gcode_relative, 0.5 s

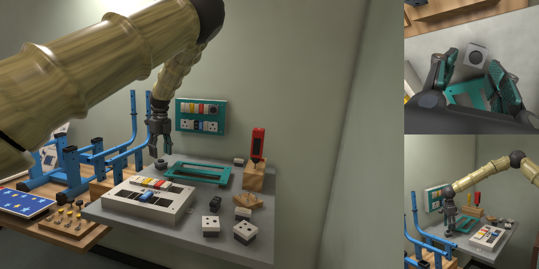R 786 14 83, -1 0 -100, 95 -31 -1, 58. Base. Camera 104 -576 394, 84 48 -25, 50 -87 3

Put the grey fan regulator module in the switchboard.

G91 G1 X5.1 Y0.9 Z-8.1 A0.0 B0.0 C-0.6 S57.9
